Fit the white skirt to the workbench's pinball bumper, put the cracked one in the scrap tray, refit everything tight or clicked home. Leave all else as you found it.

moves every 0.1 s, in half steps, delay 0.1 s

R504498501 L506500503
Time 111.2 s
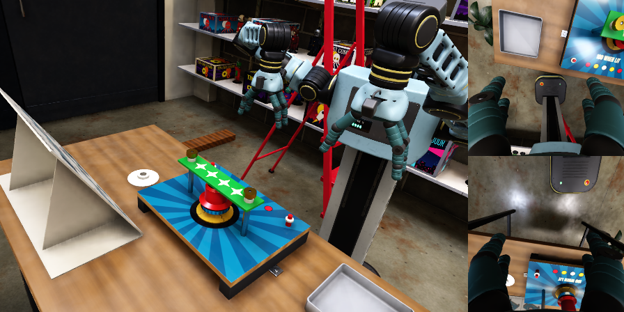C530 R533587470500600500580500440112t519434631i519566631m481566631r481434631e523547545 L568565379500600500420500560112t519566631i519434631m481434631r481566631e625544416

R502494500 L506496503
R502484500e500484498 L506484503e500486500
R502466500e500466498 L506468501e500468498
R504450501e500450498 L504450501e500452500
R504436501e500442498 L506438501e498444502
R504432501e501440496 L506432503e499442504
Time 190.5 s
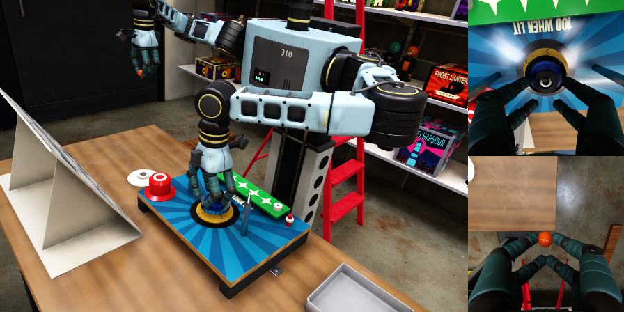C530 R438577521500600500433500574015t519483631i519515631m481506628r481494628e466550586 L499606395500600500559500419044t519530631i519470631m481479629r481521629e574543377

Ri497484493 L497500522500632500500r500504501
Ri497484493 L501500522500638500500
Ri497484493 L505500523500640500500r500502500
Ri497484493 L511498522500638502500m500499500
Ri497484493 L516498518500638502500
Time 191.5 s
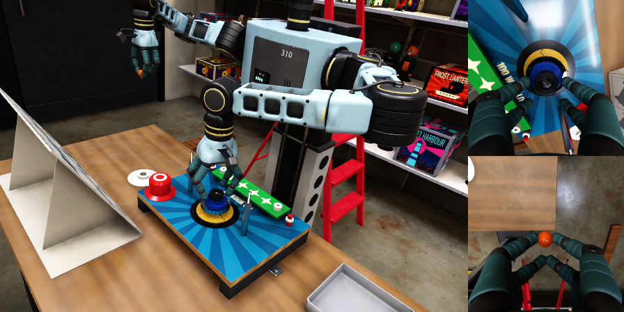C530 R438577521500600500433500574015t519483631i519515631m481506628r481494628e466551586 L502606402500600500404500474042t519529631i519471631m481471631r481529631e574543377

Ri497484493 L525498493500638500500
Ri497484493 L523500491500640500500
Ri497484493 L520500487500640500500
Ri497484493 L516500484500640500500e516498498
Ri497484493 L513500482500638500500e516494498
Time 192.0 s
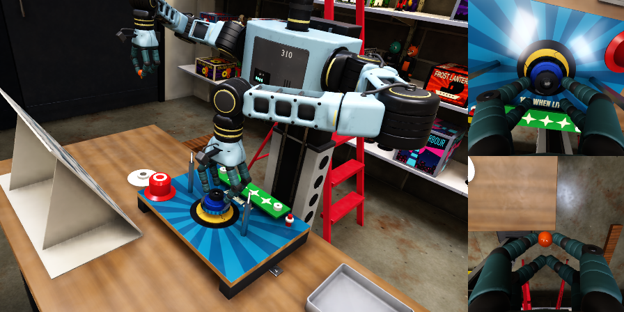C530 R438577521500600500433500574015t519483631i519515631m481506628r481494628e466551586 L507606401500600500428500569042t519529631i519471631m481471631r481529631e579544376

Ri497484493 L509500479500638500500
Ri497484493 L505500478500638500500
Ri497484493 L499498478500640500500
Ri497484493 L495498479500640500500
Ri497484493 L491498481500640500500
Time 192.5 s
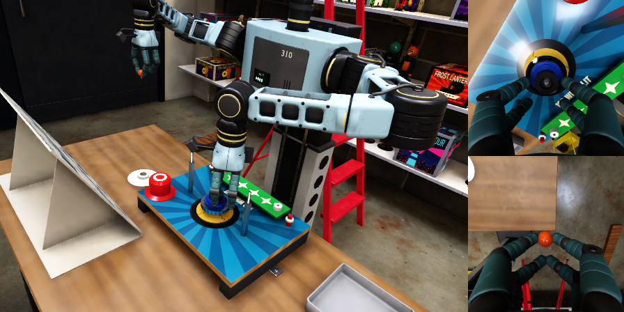C530 R438577521500600500433500574015t519483631i519515631m481506628r481494628e466551586 L508606397500600500522500598042t519529631i519471631m481471631r481529631e581544376

Ri497484493 L488500484500638500500e490500501
Ri497484493 L485500488500638500500e484498502
Ri497484493 L483500492500638500500e484494502
Ri497484493 L487500494498614500500t500488500i500511500m500512500r500489500
Ri497484493 L490498497498570502500
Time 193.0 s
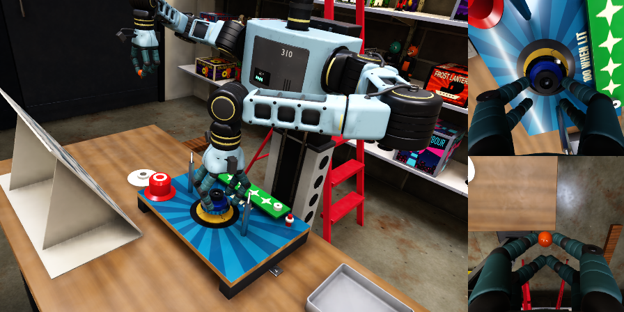C530 R438577521500600500433500574015t519483631i519515631m481506628r481494628e466550586 L505606394500600501595499531042t519529631i519471631m481471631r481529631e579544376

Ri497484493 L498498500500530502500t500492500i500511500m500511500r500489500
Ri497484493 Lt500500499i500499500r500495500
Ri497484493 Lt500496499i500503499m500502500r500499500
Ri497484493 Lt500487496i500516495m500512495r500489496
Ri497484493 Lt500479492i500528488m500524488r500477489
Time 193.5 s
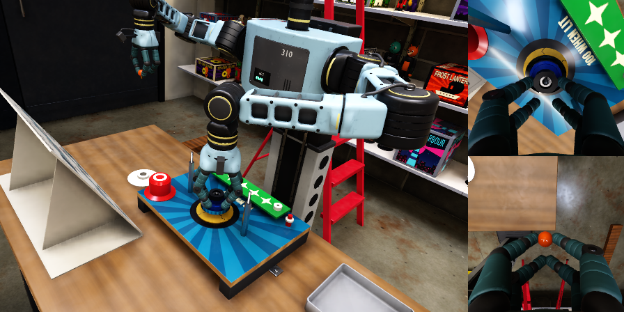C530 R438577521500600500433500574015t519483631i519515631m481506628r481494628e466550586 L503606393500600500600500501031t519522632i519476632m481483631r481518631e578544376

Ri497484493 Lt499475489i500535483m500529483r500471484
Ri496484493 L506498501500474500500m500520487r500479488
Ri496484493 L514498502500426500500i500535483m500517490r500483490
Ri496484493 L519498507500382500500t500477490
Ri496484493 L521498509500358500500
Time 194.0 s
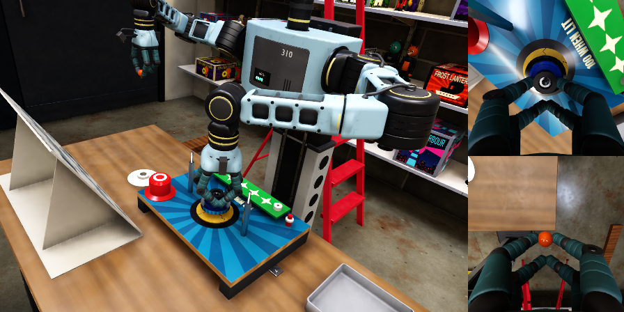C530 R438577521500600500433500574015t519483631i519515631m481506628r481494628e466550586 L504606393500600500599500515026t518520631i519478631m481496626r481506626e579544376

Ri496484493 L520498515500352500500e510496499
Ri496484493 L516498516500350500500e508496499
Ri496484493 L511498520500350500500e502494500
Ri496484493 L507498521500350500500e498500500
Ri496484493 L503498523502350500500e494496501
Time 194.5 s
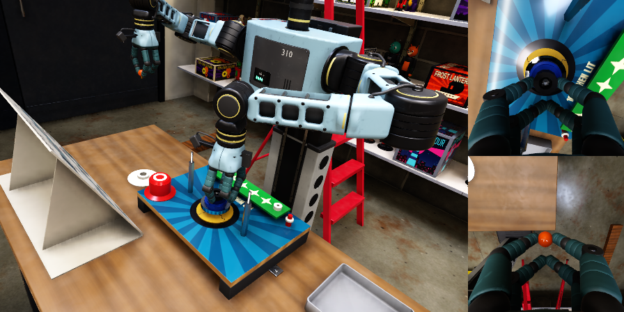C530 R438577521500600500433500574015t519483631i519515631m481506628r481494628e466550586 L508606397500600500535500594026t518520631i519478631m481496626r481506626e581544376

Ri496484493 L497498522502350500500
Ri496484493 L493498519500348500500
Ri496484493 L490498517500348500500
Ri496484493 L486498514500350500500
Ri496484493 L483498510500350502500
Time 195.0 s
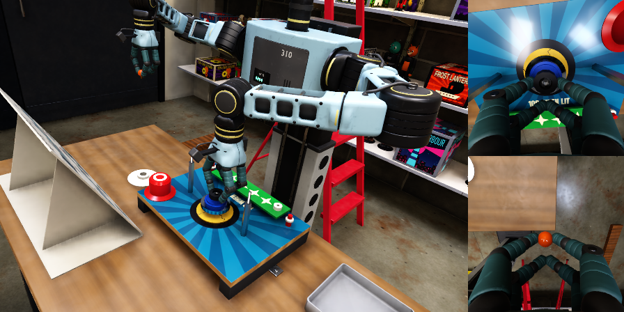C530 R438577521500600500433500574015t519483631i519515631m481506628r481494628e466551586 L507606401500600500432500573026t518520631i519478631m481496626r481506626e579543376

Ri496484493 L481498504500350500500e475494505
Ri496484493 L480498499500350500500
Ri496484493 L480498495500350500500i499534483
Ri496484493 L483498492500350500500i499534483
Ri496484493 L486500486500350500500i499534483
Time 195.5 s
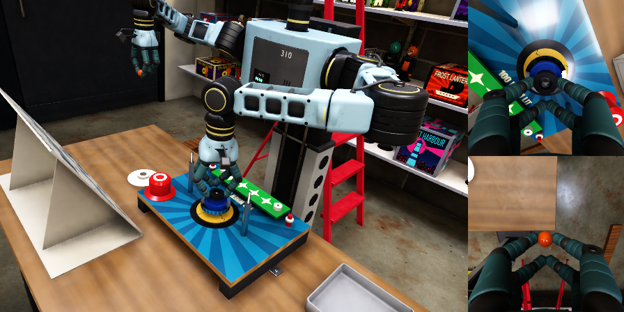C530 R438577521500600500433500574015t519483631i519515631m481506628r481494628e466551586 L502606402500600500404500472026t518520631i519478631m481496626r481506626e574543377

Ri496484493 L488500482500350500500i499534483
Ri496484493 L493500479498350500500i499534483
Ri496484493 L497498477498350500500i498534483e500494500
Ri496484493 L503498476500352500500i498534482
Ri496484493 L507498477500352500500t501477490i498534482
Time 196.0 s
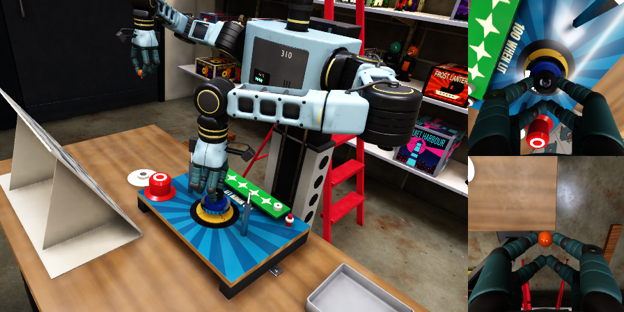C530 R438577521500600500433500574015t519483631i519515631m481506628r481494628e466551586 L499606399500600500482500402026t518520631i519478631m481496626r481506626e572543377

Ri496484493 L509498481500378500500i498534482
Ri496484493 L508500489500424500500i498535482
Ri496484493 L505496497i498535482
Ri496484493 L504492501i498535482
Ri496484493 L502490500i498535482
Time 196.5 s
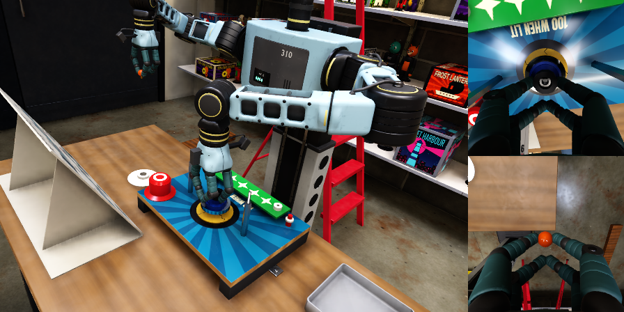C530 R438577521500600500433500574015t519483631i519515631m481506628r481494628e466551586 L499606395500600500556500417026t519520631i519478631m481496626r481506626e574543377

Ri496484493 Li498535482
Ri496484493 Li498535482
Ri496484493 Li498535482
Ri496484493 Li498535482
Ri496484493 Li498535482
Ri496484493 L504494501500504500500i498535482
Ri496484493 L504486499500512500500i498535482
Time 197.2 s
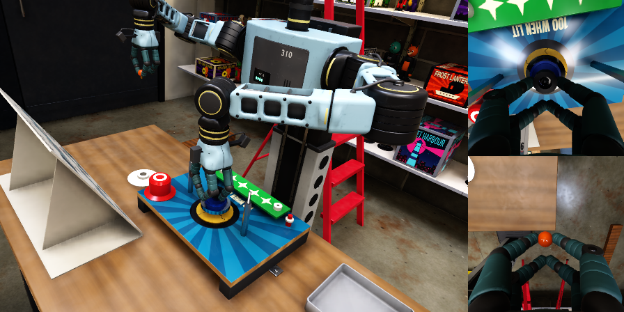C530 R438577521500600500433500574015t519483631i519515631m481506628r481494628e466551586 L499605395500600500556500417026t519520631i519478631m481496626r481506626e574543377

Ri496484493 L503482492500536500500i498535482
Ri496484493 L502484486500568502500i498535482
Ri496484493 L503490480500598500500i498535482
Ri496484493 L503494476500616500500i498535482e506496499
Ri496484493 L504498474500626500500i498535482
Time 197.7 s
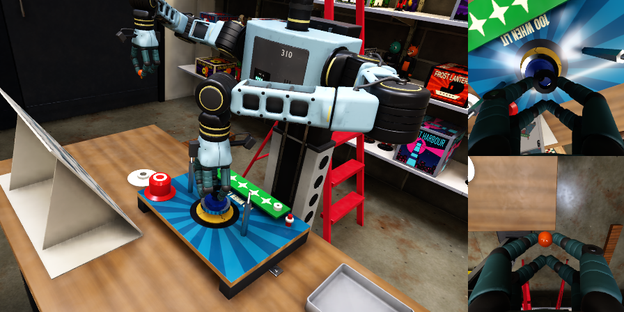C530 R438577521500600500433500574015t519483631i519515631m481506628r481494628e466551586 L499602393500600500525500403026t519520631i519478631m481496626r481506626e574542377

Ri496484493 L502502472500630502500i498535482
Ri496484493 L502508472500632500500i498535482
Rt501510497i495484493 L502510472498632500500i498535482
Ri495484493 L504510474498632500500i498535482
Ri495485493 L504512474500632502500i498535482
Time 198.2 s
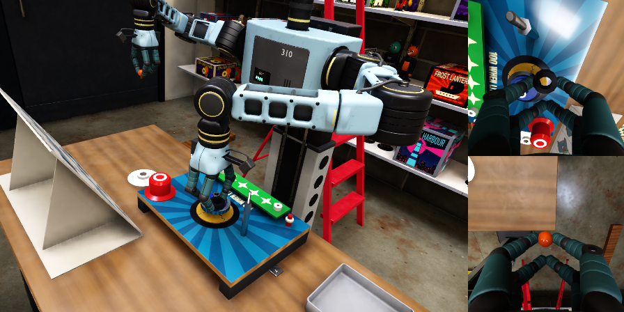C530 R438577521500600500433500574016t519483631i519515631m481506628r481494628e466550586 L499603387501600500436501423026t519520631i519478631m481496626r481506626e575543377

Ri495485493 L504512474500632502500t499478491i498535482e506504499
Ri496485493 L504512472500630502500i498535482e500500500
Ri496485494 L504510472500630500500i498535482
Ri496485494 L502510472500632500500i498535482
Ri496485494 L501518476500624500500i498535482
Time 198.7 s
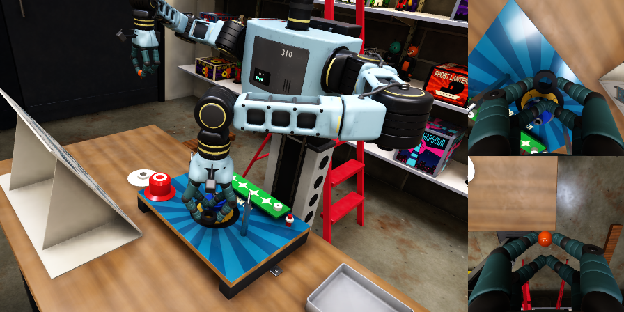C530 R438577521500600500433500574015t520483631i519515630m481506628r481494628e466551586 L500606382500600500400500510026t518520631i519478631m481496626r481506626e576544376

Rt499510496i496485494 L503534480500606502500i498535482
Ri496485494 L504546486500578502500i498535482
Ri496485494 L503552490i498535482
Ri496485494 L503546496i498535482
Ri496485494 L502532500498504500500i498535482
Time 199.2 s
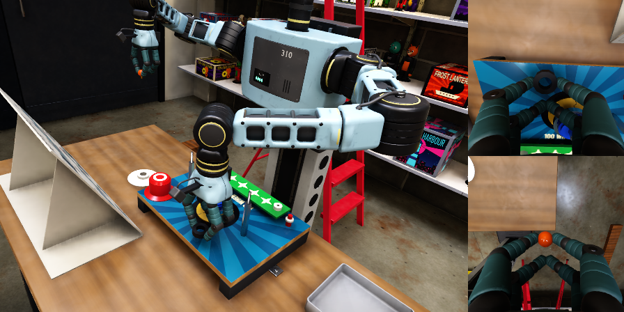C530 R438577521500600500433500574015t519483631i519515630m481506628r481494628e466551586 L500613377500600500431500573026t518520631i519478631m481496626r481506626e576547376

Ri496485494 L502516500t500488496i499519493m500509495r500491495
Ri496485494 L502508500500500500500t500499500i500500501m500500499r500501500
Ri496485494 Lt500502500i500498500m500498500r500502500
Ri496485494 Lt500505500i500496500m500496500r500504500
Ri496485494 Lt500510500i500491500m500484503r500513502
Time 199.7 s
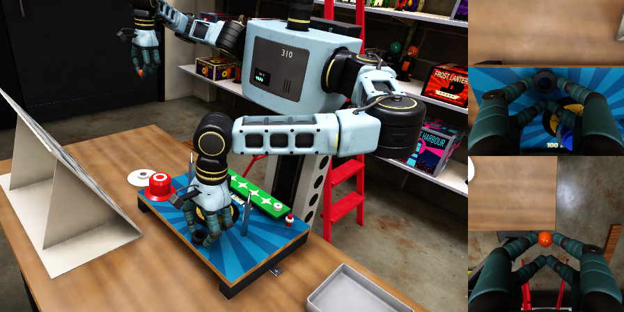C530 R438577521500600500433500574015t519483631i519515630m481506628r481494628e466551586 L499616377500600499432500574029t518521631i519476631m481494626r481508627e575549377

Ri496485494 Lt500511500i500489500m500482504r500516503
Ri496485494 L504506501t500511500i500488500m500483503r500515503
Ri496485494 Lt500509500i500489500m500489502r500510502
Ri496485494 Lt500507501i500491501m500493502r500506502
Ri496485494 L504502501t501514500i500484500m500485501r500514501
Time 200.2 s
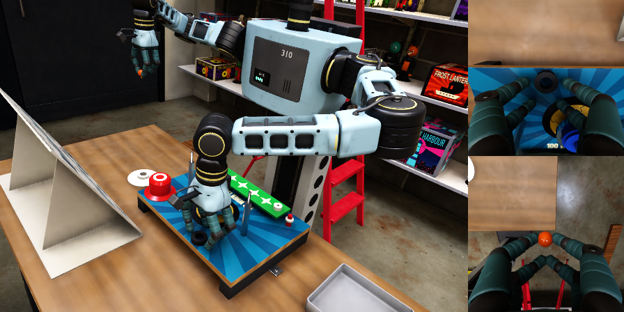C530 R438577521500600500433500574015t519483631i519515630m481506628r481494628e466551586 L499616377500600500432500574048t518532630i519468630m481476630r481524630e575549377

Ri496485494 L504494501t501520500i500478499m500476501r500522501
Ri496485494 L504482501t501519499i500480498m500475500r500524500
Ri496485494 L502464500t500502500i500498500m500479499r500520499
Ri496485494 L503442506t499493501i500508501m500497500r500504500
Ri496485494 L505422519m500504500r500496500
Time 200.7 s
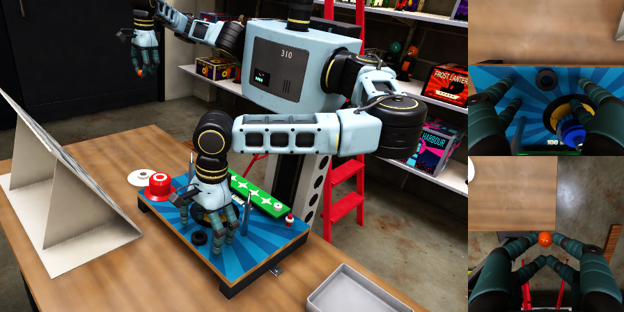C530 R438577521500600500433500574015t519483631i519515630m481506628r481494628e466551586 L500614377500600500432500574090t519552630i519447630m481452631r481548631e576548376

Ri496485494 L511412540m500507501
Ri496485494 L515422569t500498500i500503500m500505500e506462501
Ri496485494 L520448592e504472501
Ri496485494 L521486596
Ri496485494 L519522581r500499500
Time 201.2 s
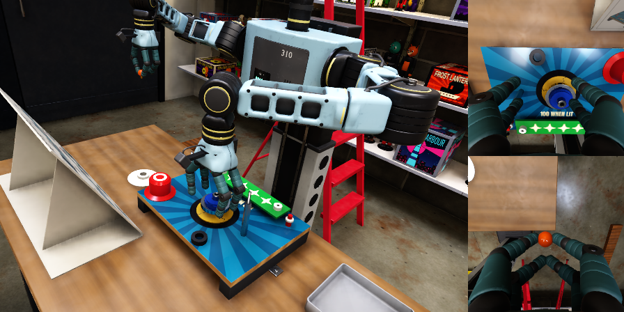C530 R438577521500600500433500574015t519483631i519515630m481506628r481494628e466551586 L501598387499600499432500574071t518543631i519456631m481456631r481544631e578541376

Ri496485494 L513552552
Ri496485494 L507566525
Ri496485494 L503566508
Ri496485494 L504556503
Ri496485494 L504538501
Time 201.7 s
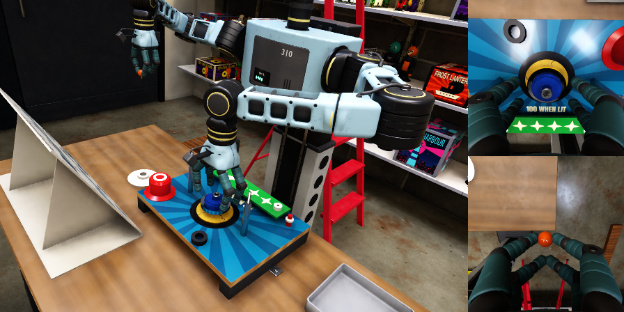C530 R438577521500600500433500574015t519483631i519515630m481506628r481494628e466550586 L503608398500600500432500574071t518543631i519457631m481457631r481544631e576545376

Ri496485494 L504520501t500495500i500505500m500505500r500494500
Ri496485494
Ri496485494 Li500505500m500505500
Ri496485494 L502500500t500495500i500505500m500505500r500495500
Ri496485494 Lt500495500i500505500m500505500r500495500
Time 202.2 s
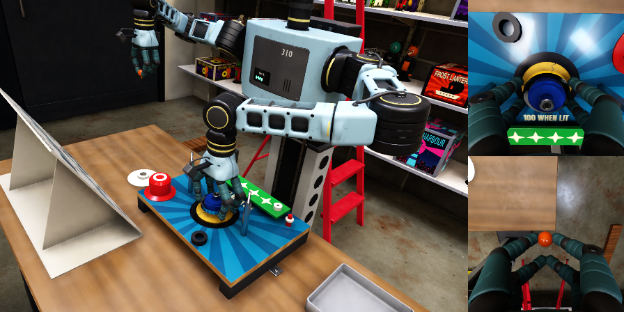C530 R438577521500600500433500574015t519483631i519515630m481506628r481494628e466550586 L504613398500600500432500574062t518539631i519461631m481461631r481539631e576547376

Ri496485494 Lt500495500i500505500m500505500r500495500
Ri496485494 Lt500500499i500501500m500501500r500495500
Ri496485494 Lt500496499i500507499m500507499r500493499
Ri496485494 Lt500490499i500516498m500516498r500485498
Ri496485494 Lt500485497i500524495m500524495r500478495
Ri496485494 L502494500r500478495
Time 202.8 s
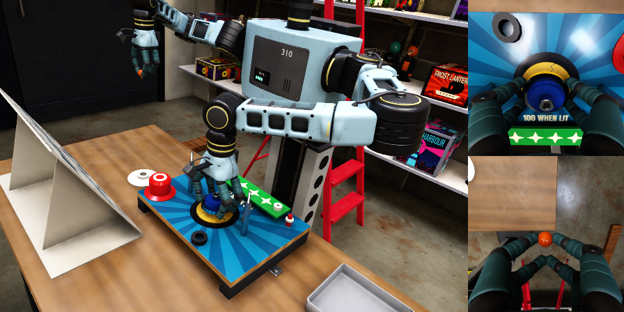C530 R438577521500600500433500574015t519483631i519515630m481506628r481494628e466550586 L503613398500600500432500574054t518535631i519465631m481465631r481534631e576547376

Ri496485494 L502480500
Ri496485494 L502464500t500487498
Ri496485494 L504450501
Ri496485494 L504448501
Ri496485494 L502462500
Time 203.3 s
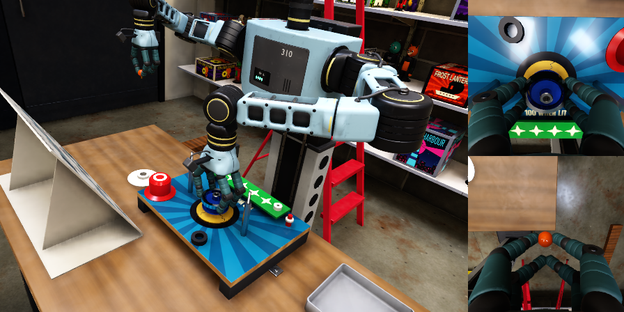C530 R438577521500600500433500574015t519483631i519515630m481506628r481494628e466550586 L503608398500600500432500574052t519533630i519466631m481466631r481534631e577545376

Ri496485494 L502482500
Ri496485494
Ri496485494
Ri496485494
Ri496485494 L504494501
Ri496485494 L504476499
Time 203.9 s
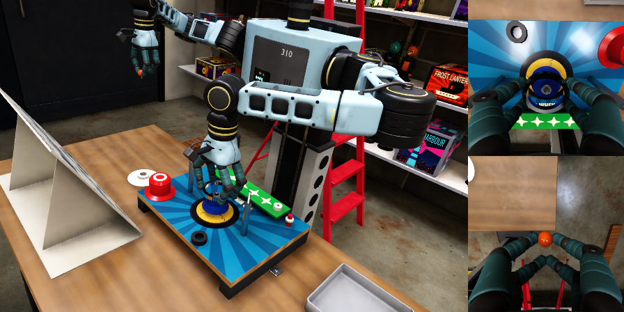C530 R438577521500600500433500574015t519483631i519515630m481506628r481494628e466550586 L503603398500600500432500574052t519533630i519466631m481466631r481534631e577543376

Ri496485494 L505454491
Ri496485494 L510428473
Ri496485494 L517412452
Ri496485494 L524414429e536468499
Ri496485494 L530432411
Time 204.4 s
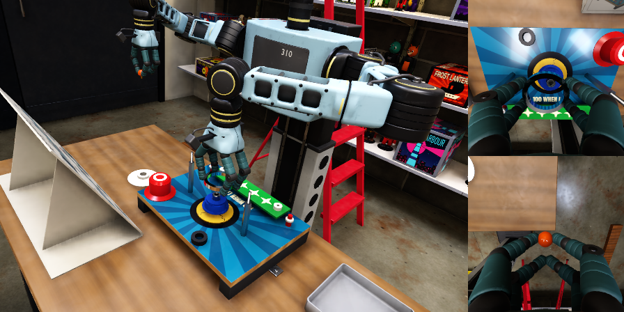C530 R438577521500600500433500574015t519483631i519515630m481506628r481494628e466550586 L505593394500600500432500574052t519533630i519466631m481466631r481534631e579540376

Ri496485494 L534466400
Ri496485494 L536502400
Ri496485494 L531542409
Ri496485494 L527572423
Ri496485494 L523596435
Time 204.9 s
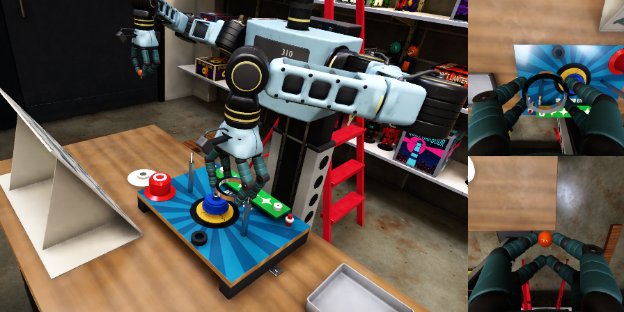C530 R438577521500600500433500574015t519483631i519515630m481506628r481494628e466550586 L511587374500600501432499574052t519533630i519466631m481466631r481534631e587539376

Ri496485494 L519606446
Ri496485494 L516606460
Ri496485494 L511596477
Ri496485494 L507578491
Ri496485494 L504558499
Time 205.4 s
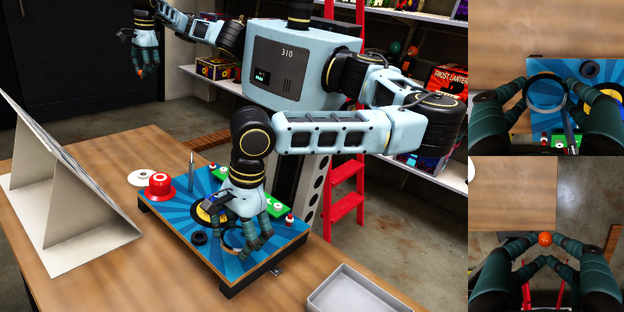C530 R438577521500600500433500574015t519483631i519515630m481506628r481494628e466550586 L514608363501600501432500573052t519533630i519466631m481466631r481534631e589546375

Ri496485494 L502536500
Ri496485494 L502520502t499492499i501515498m501515498r501486498
Ri496485494 Lt500498500i500503500m500503500r500497500
Ri496485494 Lt500501500i500498500m500498500r500502500
Ri496485494 Lt500504500i500497500m500497500r500504500
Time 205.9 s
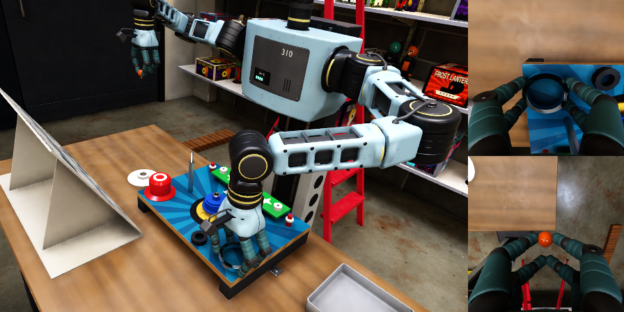C530 R438577521500600500433500574015t519483631i519515630m481506628r481494628e466550586 L515616363500600500432500574053t519534630i519465631m481465631r481534631e589549376

Ri496485494 Lt500507500i500494500m500494500r500507500
Ri496485494 Lt500509500i500492500m500492500r500509500
Ri496485494 Lt500509500i500494500m500494500r500510500
Ri496485494 Lt499507500i500498500m500497500r500509500
Ri496485494 L502498500
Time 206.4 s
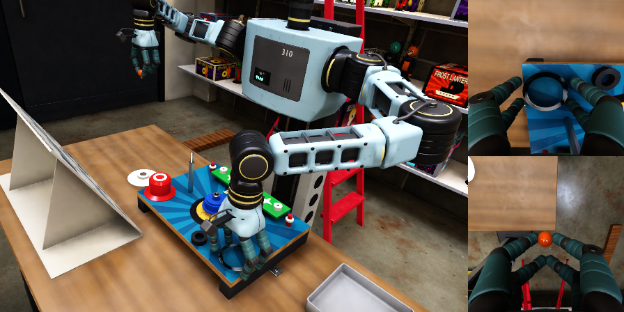C530 R438577521500600500433500574015t519483631i519515630m481506628r481494628e466550586 L515616363500600500432500574070t519543631i519457631m481457631r481541631e589549376

Ri496485494e498498500 L502488500t500500501e498490500
Ri496485494 L502476500t500496501i500504500m500504500r500496501e500486500
Ri496485494e498502498 L502458500t500488500i500514499m500514499r500483500e502484498
Ri496485494 L502442502t500499500i500499500m500500499r500498500e502482498
Ri496485494e496502497 L499416506t500501500i500496500m500497500r500501500e502472500
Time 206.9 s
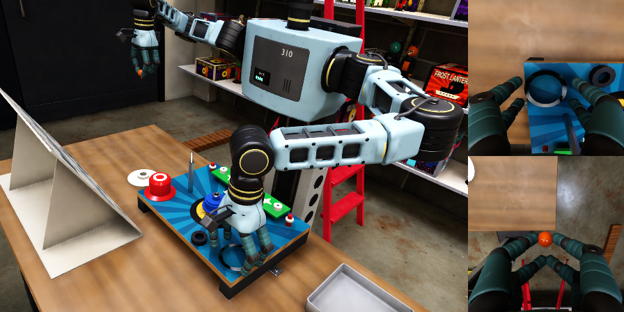C530 R438577521500600500433500574015t519483631i519515630m481506628r481494628e466550586 L515613363500600500432500574065t518542631i519461631m481460631r481542631e590547376

Ri496485494 L496396516t500499500i500501500m500501500r500499500
Ri496485494 L488390541t500491499i500512499m500512499r500488499
Ri496485494 L481400568t500496500i500505500m500505500r500495500
Ri496485494 L473416593t500496500i500503500m500502500r500497500
Ri496485494 L469436609
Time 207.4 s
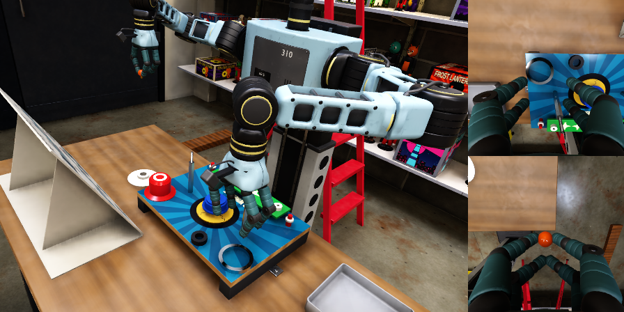C530 R438577521500600500433500574015t519483631i519515630m481506628r481494628e466550586 L513593368500600500432500574053t518536631i519467631m481467631r481534631e589541376

Ri496485494 L466464618
Ri496485494 L466498616
Ri496485494 L470532605e453500504
Ri496485494 L477558584
Ri496485494 L487572553
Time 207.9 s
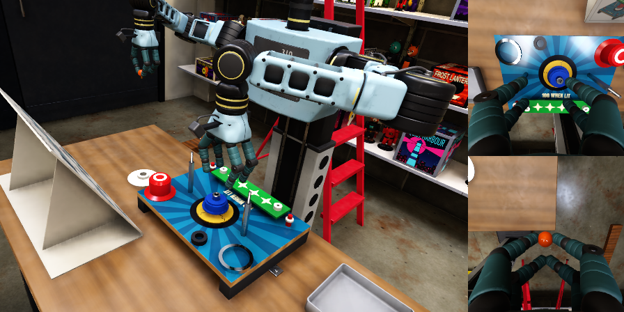C530 R438577521500600500433500574015t519483631i519515630m481506628r481494628e466550586 L505587391500600499432501574052t518535631i519466631m481466631r481534631e580538376

Ri496485494 L496578528
Ri496485494 L501578510
Ri496485494 L504576503
Ri496485494 L504568501
Ri496485494 L504556501
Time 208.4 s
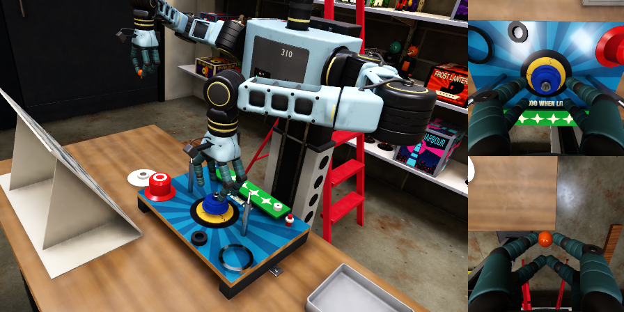C530 R438577521500600500433500574015t519483631i519515630m481506628r481494628e466550586 L503603398501600500432500574052t518535631i519466631m481466631r481534631e576543376

Ri496485494 L502536500
Ri496485494 L502520500t500495500i500505500m500505500r500495500
Ri496485494 L502508500
Ri496485494 Lt500495500i500505500r500495500
Ri496485494 Lt500495500i500505500m500505500r500495500
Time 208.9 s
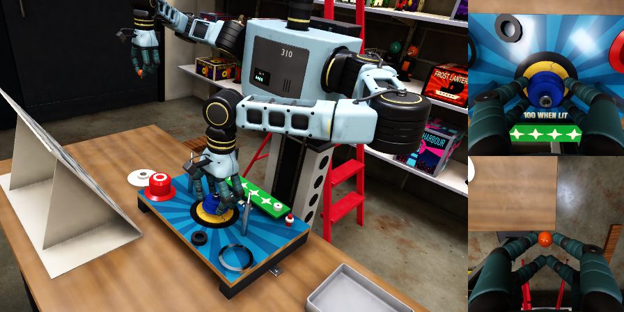C530 R438577521500600500433500574015t519483631i519515630m481506628r481494628e466550586 L503611398500600500432500574046t518531631i519469631m481469631r481532631e576546376

Ri496485494 Lt500495500i500505500m500505500r500495500
Ri496485494 Lt500495500i500505500r500495500
Ri496485494 Lt500499500i500501500m500501500r500495500
Ri496485494 Lt500496499i500506499m500506499r500494499
Ri496485494 Lt500489496i500517495m500517495r500484495
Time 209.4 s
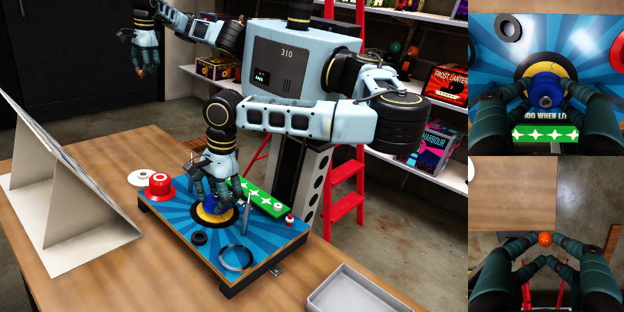C530 R438577521500600500433500574015t519483631i519515630m481506628r481494628e466550586 L503611398500600500432500574038t518527631i519473631m481473631r481526631e576546376

Ri496485494 Lt500484495i500524492m500524492r500477492
Ri496485494 L502496500t500488497i500519494m500518495r500482494
Ri496485494 L502488500
Ri496485494 L502476500t500490497i500520494
Ri496485494 L504460501m500517495
Ri496485494 L502450500
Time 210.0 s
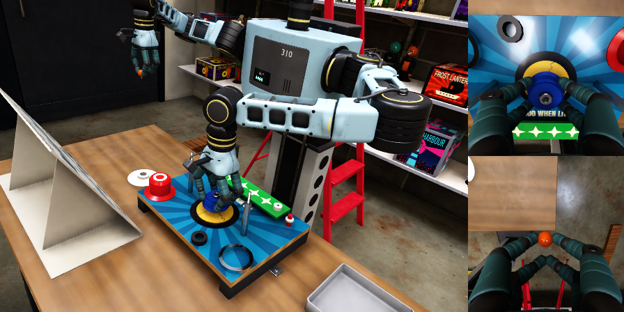C530 R438577521500600500433500574015t519483631i519515630m481506628r481494628e466550586 L503609398500600500432500574034t519524630i519474631m481475631r481525631e576546376

Ri496485494 L502448500
Ri496485494 L502458500
Ri496485494 L504474501
Ri496485494 L502488500
Ri496485494 L502496500
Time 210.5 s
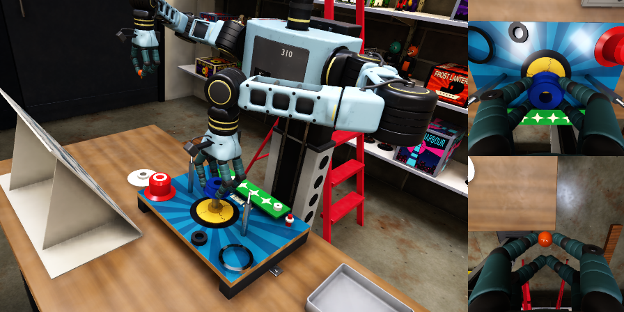C530 R438577521500600500433500574015t519483631i519515630m481506628r481494628e466550586 L503601398500600500432500574034t519524630i519474631m481475631r481525631e577543376

Ri496485494
Ri496485494
Ri496485494 L496498497
Ri496485494 L480498487
Ri496485494 L453498475
Ri496485494 L423506459e437496516
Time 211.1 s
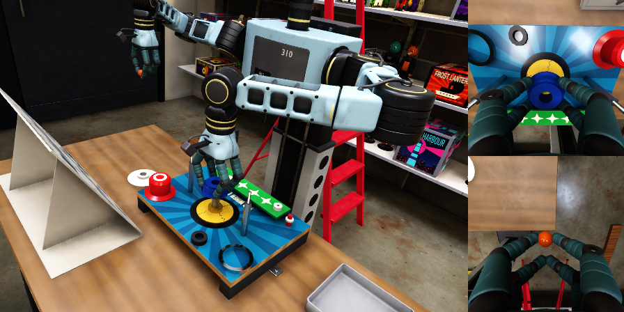C530 R438577521500600500433500574015t519483631i519515630m481506628r481494628e466550586 L501600397500600500432500574034t519524630i519474631m481475631r481525631e576542377

Ri496485494 L409520453t499489497i500522492m501519494r501479493
Ri496485494 L419546457t499487497i501524491m501522493r501477492
Ri496485494 L444564470t499485495i501527489m501524491r501474490
Ri496485494 L472572484m501525491
Ri496485494 L491564493
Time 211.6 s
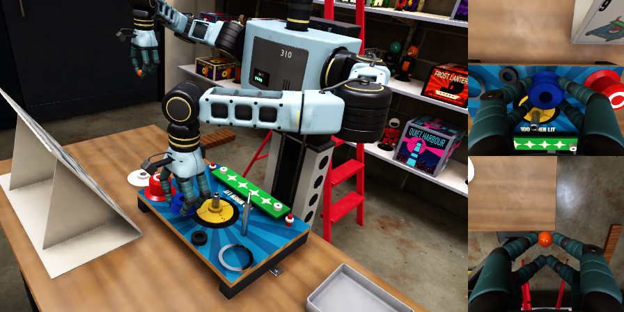C530 R437577521500600500433500574015t519483631i519515630m481506628r481494628e466550586 L485608389501600501432500574033t519524630i519474631m481475631r481525631e562545381

Ri496485494 L502544498
Ri496485494 L504526501t500490497i500519494m500516495r500482494
Ri496485494 Lt500498499i500504499m500504499r500496499
Ri496485494 Lt500502500i500498500m500498500r500502500
Ri496485494 Lt500504500i500496500m500496500r500504500
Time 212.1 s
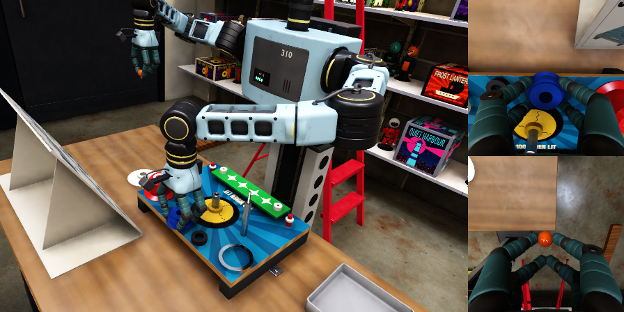C530 R438577521500600500433500574015t519483631i519515630m481506628r481494628e466550586 L485615388500600500432500574034t519525630i519474631m481474631r481525631e560549381

Ri496485494 Lt500506500i500493500m500494500r500507500
Ri496485494 Lt499509501i500492500m500492500r500509500
Ri496485494 Li500494500r500506500
Ri496485494 Lt500504501i500497500m500497501r500503500
Ri496485494 L504496501
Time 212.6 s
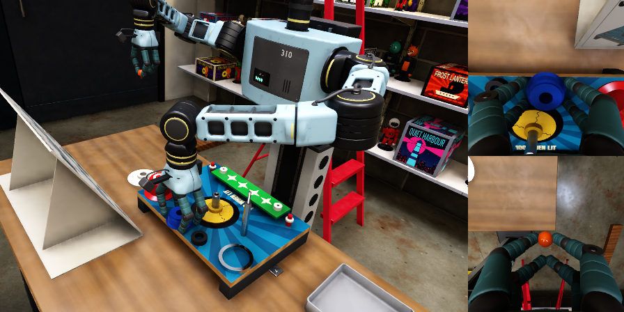C530 R438577521500600500433500574015t519483631i519515630m481506628r481494628e466550586 L484616388500600500432500574052t518534631i519466631m481466631r481534631e560549381

Ri496485494 L502488500
Ri496485494 L504476501
Ri496485494 L508462503
Ri496485494 L519452509t500495500i500505500m500505500r500495500
Ri496485494 L541446522
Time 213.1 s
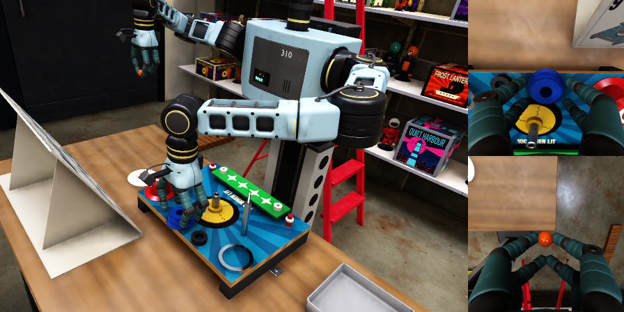C530 R438577521500600500433500574015t519483631i519515630m481506628r481494628e466550586 L485612389500600500432500573053t519534631i519466631m481466632r481534631e561547381

Ri495485494 L566446535t500499500i500501500m500502500r500499500
Ri495485494 L586448548t500493498i500511498m500512497r500489498
Ri495485494 L596462551t500497499i500504499m500504499r500496499
Ri495485494 L588490548t500499500i500501500m500499500r500499500
Ri495485494 L571520540m500496501
